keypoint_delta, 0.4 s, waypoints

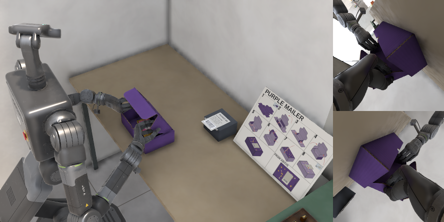R -51 1266 1288, 81 -2 59, -58 11 81, 0, tips 16 34 123, 21 46 124, 4 46 121, -12 52 119, -27 49 109. L -158 1268 1474, 90 -2 43, -43 -11 90, 1, tips 16 -34 123, 22 -50 125, 5 -50 121, -12 -57 119, -28 -49 109. Base. Camera 2166, 0 67 74, 100 0 0

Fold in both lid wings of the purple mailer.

R501502499500501501500501501t504535483i496472482m501497498r500500500l499501500 L500500501491499518509503481t499510501i499481499m500486503r500486502l499486500 B500500500
